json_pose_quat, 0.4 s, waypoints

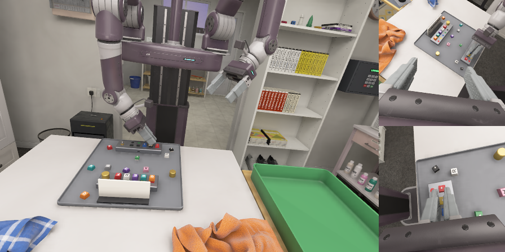R 292 -50 53, 1 63 -77, 100 0 0, 13. L 368 167 286, 30 -61 -73, -90 -43 -1, 94. Base. Camera 1004 2 433, -91 11 -39, 7 99 13
{"right": {"position": [0.292, -0.050, 0.053], "rotation": [0.236, -0.666, -0.666, -0.239], "gripper": 0.013}, "left": {"position": [0.368, 0.167, 0.286], "rotation": [0.191, 0.786, -0.498, 0.312], "gripper": 0.094}, "base": [0.000, 0.000, 0.000]}

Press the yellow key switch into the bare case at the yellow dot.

{"right": {"position": [0.292, -0.049, 0.045], "rotation": [0.235, -0.666, -0.665, -0.240], "gripper": 0.000}, "left": {"rotation": [0.192, 0.786, -0.498, 0.313]}}
